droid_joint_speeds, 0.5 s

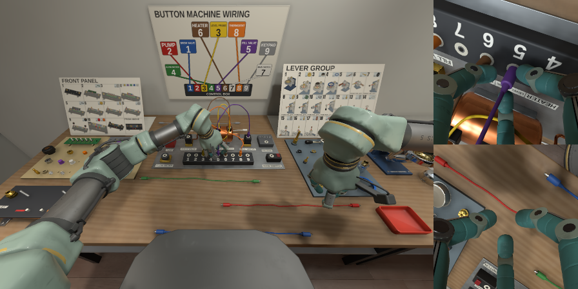R joints 101 58 -92 140 -135 137 119, 331 -311 150, 0 -29 -96, 0 96 -29, 23, tips 0 -20 147, 17 10 147, -17 10 146. L joints 70 17 -69 86 -146 96 166, 598 -7 54, 27 -30 -91, -61 68 -41, 25, tips 0 21 147, 17 -9 146, -18 -10 147. Torso joints 306. Base. Head 0 42. Camera 109 -1 547, 73 0 -68, 0 -100 0

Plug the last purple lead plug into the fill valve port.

[0.00, 0.00, 0.00, 0.00, 0.00, 0.00, 0.00, 0.84, 0.000, 0.000, 0.000, 0.000, 0.000, 0.000, 0.000, 0.000, 0.000, 0.11, 0.03, 0.01, 0.06, 0.05, 0.11, -0.01, 0.82, 0.000, -0.004, -0.001, 0.000, 0.000, 0.000, 0.000, 0.000, 0.000, 0.000, 0.000, 0.000, 0.000, 0.00, 0.00]
